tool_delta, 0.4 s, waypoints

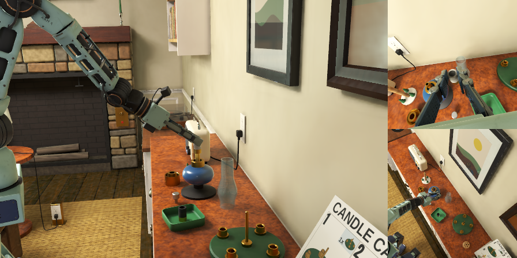R -6 309 1120, 79 59 20, 26 -1 -97, 23. Camera 542, -1 24 97, 100 3 0

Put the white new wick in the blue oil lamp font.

R509412522522501485489
